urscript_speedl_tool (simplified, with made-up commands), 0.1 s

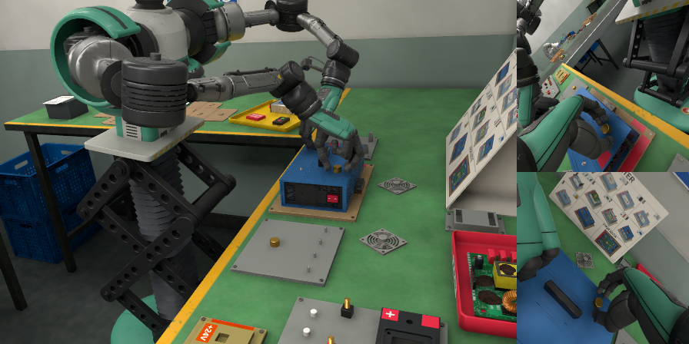R 141 402 906, 0 100 -1, 99 0 -15, 27, tips 15 25 124, 25 67 125, 6 67 125, -10 42 59, -22 41 53. L 113 403 1067, 2 100 1, 68 -2 74, 27, tips 16 -26 124, 24 -68 125, 6 -68 126, -10 -41 59, -22 -40 54. Base. Camera 492, -3 41 91, 100 8 0

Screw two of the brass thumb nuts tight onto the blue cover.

right: speedl(in_tool([0.000, 0.000, 0.000, 0.01, 0.00, -1.70]), a=5)
right: rq_move(183)
right: set_thumb([-0.003, 0.018, 0.011])
right: set_index([-0.010, -0.003, 0.000])
right: set_middle([0.000, 0.000, 0.000])
right: set_ring([0.000, 0.000, 0.000])
right: set_little([0.000, 0.000, 0.000])
left: speedl(in_tool([0.000, 0.000, 0.000, 0.01, 0.00, -1.67]), a=5)
left: rq_move(185)
left: set_thumb([0.000, 0.000, 0.000])
left: set_index([-0.001, 0.011, 0.002])
left: set_middle([0.000, 0.007, -0.010])
left: set_ring([0.000, 0.000, 0.000])
left: set_little([0.007, 0.019, 0.014])
set_base([0.000, 0.000, 0.00])
